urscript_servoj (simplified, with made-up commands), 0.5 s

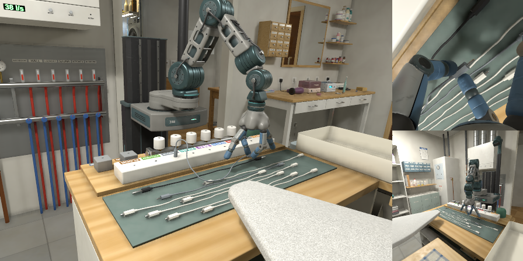R joints -7 -13 22 125 0 34 20, 523 123 847, -1 0 -100, 100 -1 -1, 8, tips 0 -14 157, 112 0 148, 0 13 157, -111 0 148. Torso joints 586. Base. Camera 1155 -541 1180, -80 53 -28, 54 84 4
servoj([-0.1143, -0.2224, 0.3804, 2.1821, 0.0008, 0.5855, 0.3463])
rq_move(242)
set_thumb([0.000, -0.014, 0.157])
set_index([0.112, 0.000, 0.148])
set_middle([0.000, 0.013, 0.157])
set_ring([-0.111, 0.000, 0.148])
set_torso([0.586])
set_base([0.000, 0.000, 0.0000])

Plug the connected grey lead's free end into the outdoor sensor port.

servoj([0.0025, -0.2921, 0.2629, 2.2163, 0.0608, 0.8979, -0.0553])
rq_move(255)
set_thumb([0.000, -0.012, 0.156])
set_middle([0.000, 0.010, 0.156])
set_base([0.000, 0.000, 0.0001])
